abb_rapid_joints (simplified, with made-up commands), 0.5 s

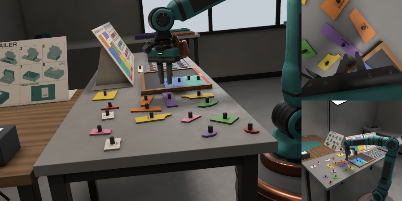R joints -19 -5 115 0 70 129, 559 171 67, 0 -1 -100, 94 -34 0, 22. Camera 377 1248 331, 21 -93 -30, -98 -19 -9
MoveAbsJ [-19.1,-4.9,114.9,-0.3,70.1,129.0], v10, fine, tool0;
g_MoveTo 22.0;

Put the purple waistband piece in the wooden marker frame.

MoveAbsJ [-22.6,-4.6,116.4,0.0,68.2,132.4], v80, fine, tool0;
